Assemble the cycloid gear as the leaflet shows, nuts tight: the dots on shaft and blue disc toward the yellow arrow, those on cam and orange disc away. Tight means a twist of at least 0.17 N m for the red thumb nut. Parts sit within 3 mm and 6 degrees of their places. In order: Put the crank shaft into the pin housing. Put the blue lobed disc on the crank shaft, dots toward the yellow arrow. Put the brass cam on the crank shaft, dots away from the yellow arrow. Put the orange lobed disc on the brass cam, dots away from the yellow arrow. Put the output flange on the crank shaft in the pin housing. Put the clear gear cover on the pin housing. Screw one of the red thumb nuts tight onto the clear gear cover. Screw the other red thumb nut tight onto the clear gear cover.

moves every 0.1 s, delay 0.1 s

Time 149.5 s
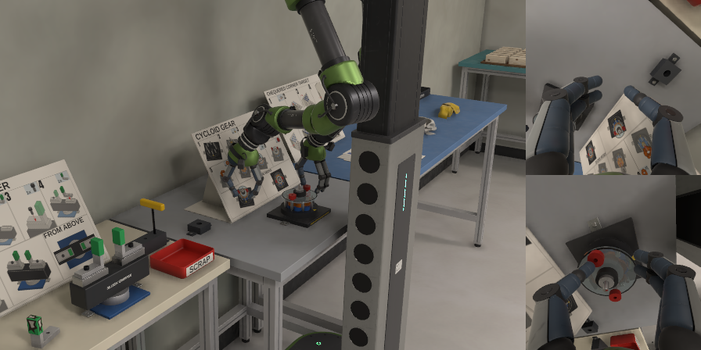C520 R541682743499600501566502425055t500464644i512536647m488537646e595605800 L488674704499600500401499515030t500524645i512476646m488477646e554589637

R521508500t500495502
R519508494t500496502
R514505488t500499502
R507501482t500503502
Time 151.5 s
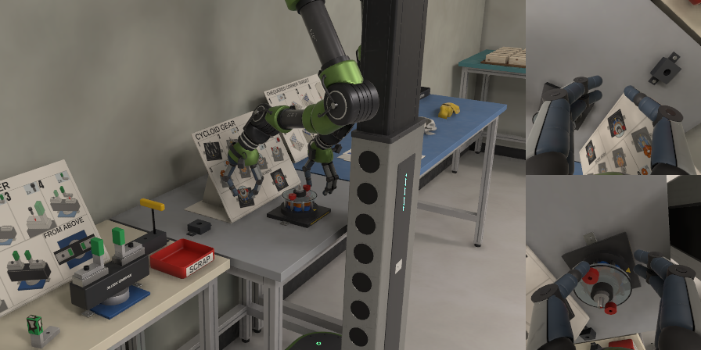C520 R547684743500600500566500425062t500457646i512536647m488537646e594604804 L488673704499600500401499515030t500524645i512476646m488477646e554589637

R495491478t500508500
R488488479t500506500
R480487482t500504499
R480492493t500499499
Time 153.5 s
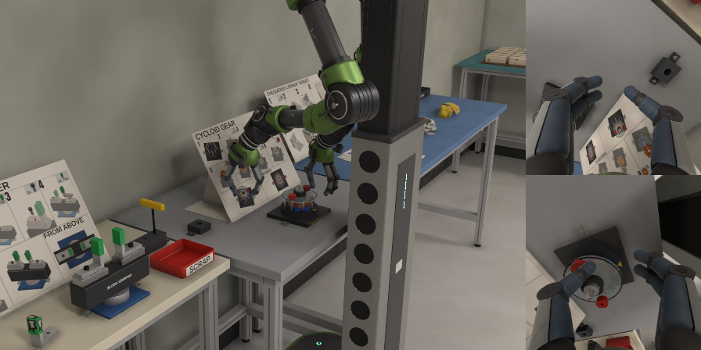C520 R546682738500600500566500425052t500467645i512536647m488537646e592605801 L488673704499600500401499515030t500524645i512476646m488477646e554589637

R482500502t500496500
R486505510t500495500
R492509516
R497511519
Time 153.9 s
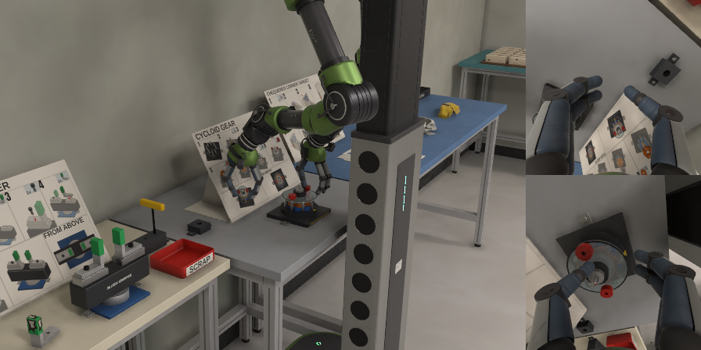C520 R540681738500600500566500425055t500464645i512536647m488537646e593606798 L487674704500600500401500515030t500524645i512476646m488477646e554589636

R498510518t500496501
R497510516t500493502
R496510516t500491502
R495510519t500496503i500498500m500498500
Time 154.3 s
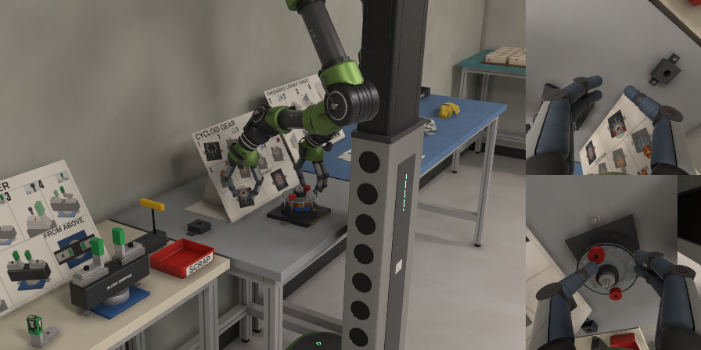C520 R539682742499600501567501425049t500471643i512536647m488537646e595605799 L488674704499600500401499515030t500524645i512476646m488477646e554589637

R495510520t500501503i500490500m500490501
R496510521t500500503i500488500m500488500
R498510517500489498500t500497503i500488500m500488500
R501510513500472498500t500497503i500496499m500497499
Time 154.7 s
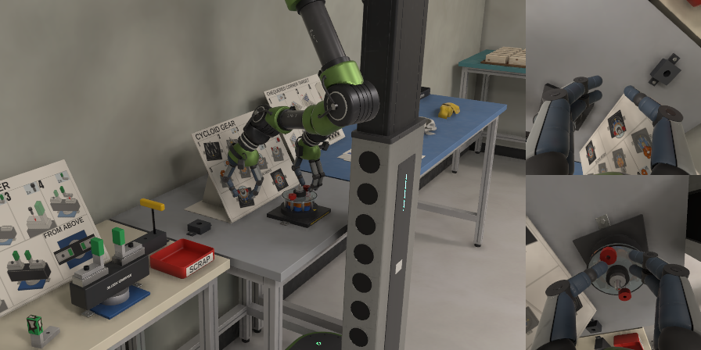C520 R536682746499600500567501426025t500485641i512528647m488528647e598605800 L488674704499600500401499515030t500524645i512476646m488477646e554589637

R503509509500457498500t500496503i500496499m500497499
R504509506500449499500t500486506i500498500m500498500
R503508504500446499500t500482507
R502506502499445500500t500482506
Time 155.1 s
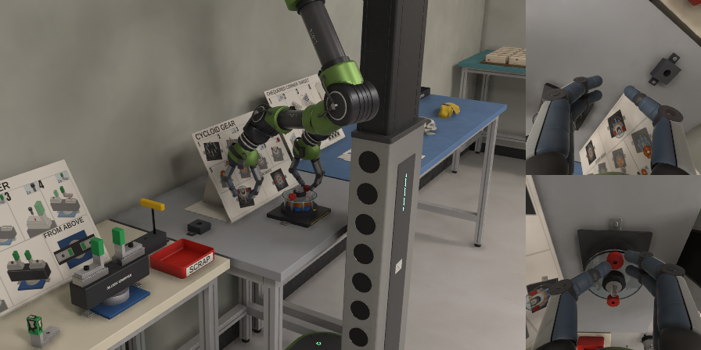C520 R536683748500600500592500462020t500486642i512523646m488524646e603602804 L488674704499600500401499515030t500524645i512476646m488477646e554589637

R500503500499447500500t500489503
R500500499499450500500t500500499
R500500498499457501500t500507499i500495500m500495500
R499499499499472501500
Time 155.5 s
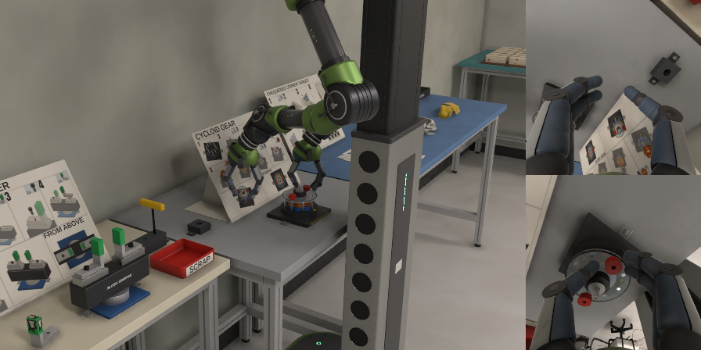C520 R537685748502600501598498519033t500472646i512522647m488523647e612599806 L488673704500600500401500515030t500524645i512476646m488477646e554589637

R499499499499485502500t500506500i500495500m500495500
R499499500t500506500i500494500m500495500
Rt500506500i500495500m500495500
Rt500506500i500494500m500495500
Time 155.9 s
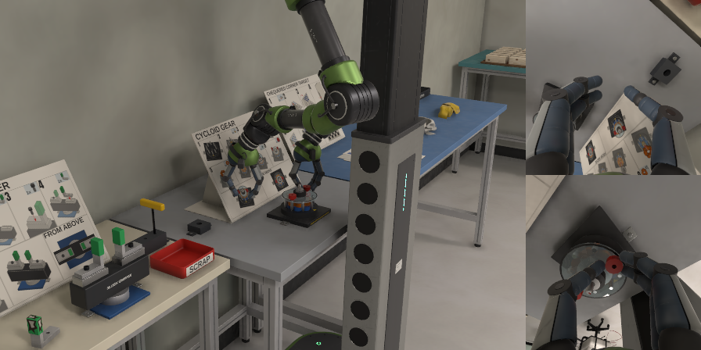C520 R537685748500600500593500537019t500481646i512516647m488517647e616598804 L488673704499600500401499515030t500524645i512476646m488477646e554589637

Rt500506498i500495498m500495498
Rt500515493i500488495m500488495
Rt500523488i500481491m500481492
Rt500524487i500480491m500481492
Rt500524488i500480491m500480492
hold
Ri500479491
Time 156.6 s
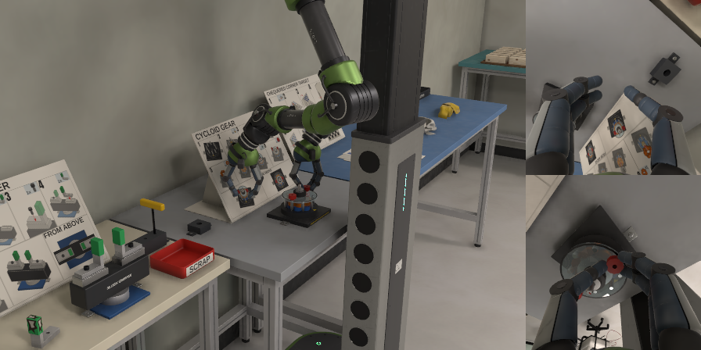C520 R537685748500600500593500537014t500484645i512515647m488515646e617598803 L488673704499600500401499515030t500524645i512476646m488477646e554589637

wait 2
R501500501500514499500
R501500501500527499500
R500500501500541500500
R500500501500549501500
R500499501500555501500i500482492
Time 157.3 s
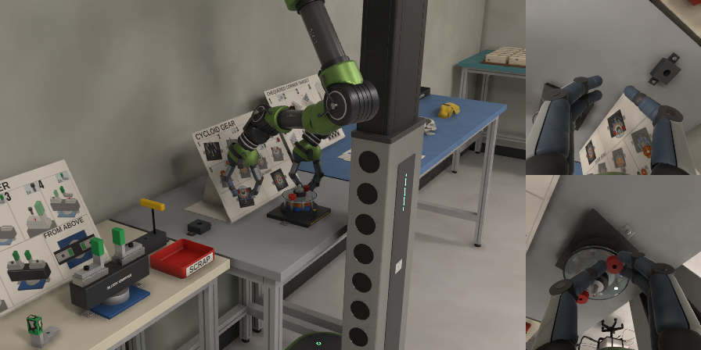C520 R537685748501600500599499516013t500483645i512513646m488514646e613599805 L488674704500600500401500515030t500524645i512476646m488477646e554589637

R500499499500558501500
R500499498500551501500i500487494m500478490
R499499496501534501500i500492496m500476489
R498499496i500495497m500474488
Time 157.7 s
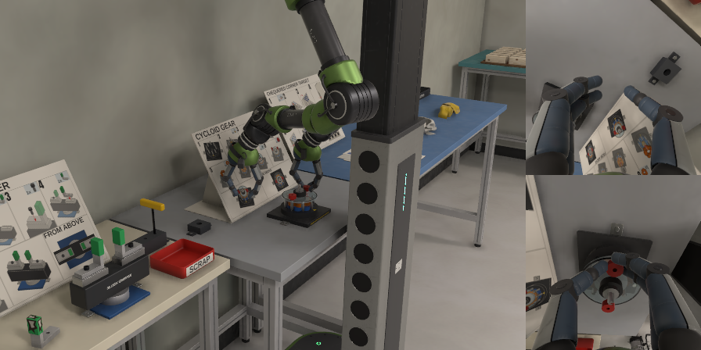C520 R537685749501600499591499458010t500484644i512505644m488518647e605602805 L488673705499600500401499515030t500524645i512476646m488477646e554589637

hold
Ri500497499m500473488
hold
Rt500518492i500498499m500477491
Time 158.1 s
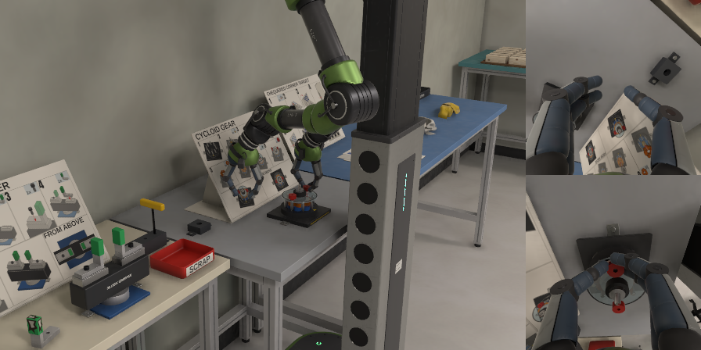C520 R537685749500600500584500445009t500485644i512504644m488519647e603603803 L488673704499600500401499515030t500524645i512476646m488477646e554589637

Rt500507497i500499499m500491497
Rt500499500i500501500m500501500
Rt500498500i500502500m500502500
Rt500497500i500503500m500503500
Rt500497500i500505500m500504500
Rt500493501i500516502m500505500
Rt500494501i500520503
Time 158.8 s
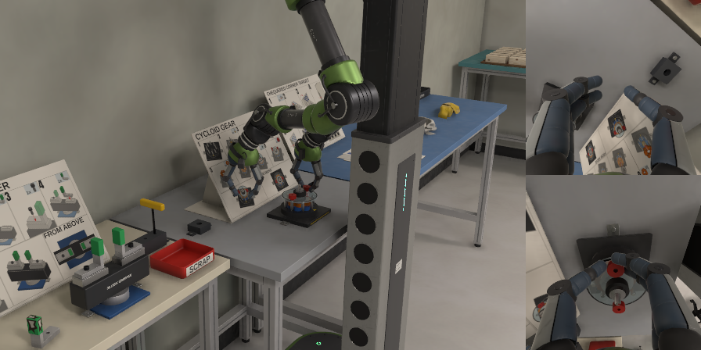C520 R537685749500600501584500445016t500481644i512506643m488522647e602603803 L488673704499600500401499515030t500524645i512476646m488477646e554589637

Rt500496501i500521503m500503500
Ri500514501m500499499
Ri500502500m500498499
Ri500497500m500498500
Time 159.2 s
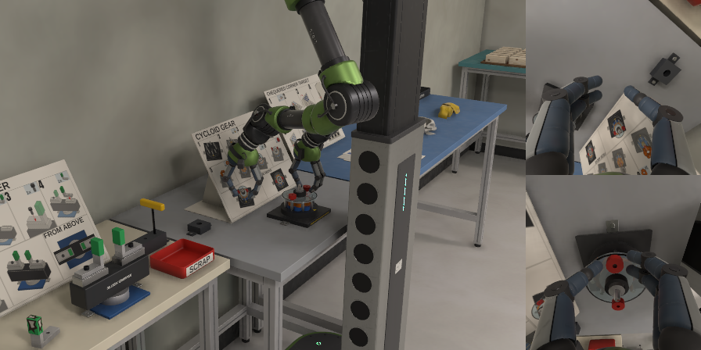C520 R537685748500600500584500445033t500476645i512528646m488525647e602603803 L488674704500600500401499515030t500524645i512476646m488477646e554589636

Ri500495500
Rm500499500
hold
hold
R500487500
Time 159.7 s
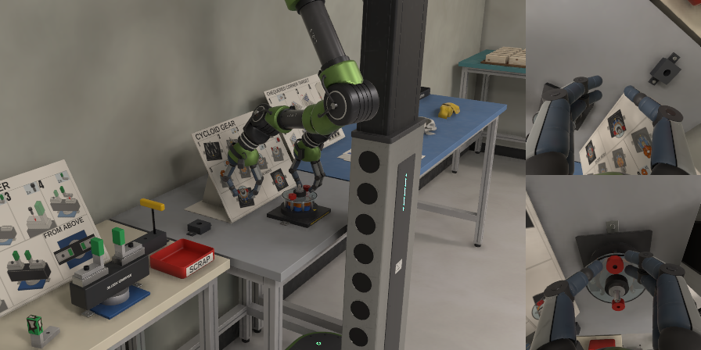C520 R537685748500600500584500445030t500476645i512524646m488523647e602603803 L488674704499600500401499515030t500524645i512476646m488477646e554589637

R500474501t500495500i500504500m500504500
R502460504t500490500i500510500m500510500
R505453511i500509500
R511448524
